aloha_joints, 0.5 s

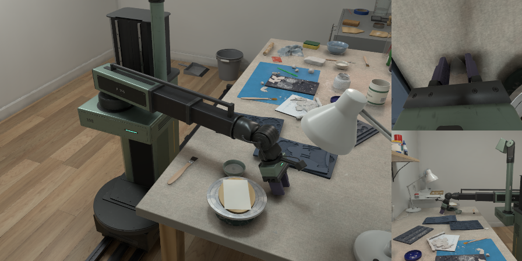R joints -77 148 148 2 -66 -5, 219 750 19, 6 40 -91, 99 -15 0, 35. Torso joints 475. Base. Camera 1114 839 792, -77 -34 -54, -41 91 1
[-1.343, 0.148, 0.148, 0.030, -1.154, -0.081, 0.37, 0.475, 0.000, 0.000, 0.000]

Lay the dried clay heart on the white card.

[-1.341, 0.148, 0.148, 0.034, -1.153, -0.083, 0.34, 0.486, 0.000, 0.000, 0.000]
